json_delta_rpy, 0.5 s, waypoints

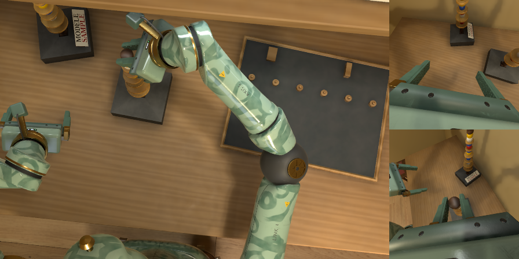R 627 51 323, 14 69 -71, 98 -20 0, 26. L 504 249 217, 64 24 -73, 8 -97 -24, 110. Base. Camera 323 -120 1154, 19 2 -98, 10 -100 0

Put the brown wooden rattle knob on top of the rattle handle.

{"right": {"position": {"x": 1.6, "y": 4.2, "z": -6.0}, "rotation": {"roll": 0.1, "pitch": -0.1, "yaw": -0.1}, "grip": 0.19}, "left": {"position": {"x": 0.9, "y": -0.7, "z": 0.2}, "rotation": {"roll": -0.1, "pitch": 0.4, "yaw": 0.2}}}
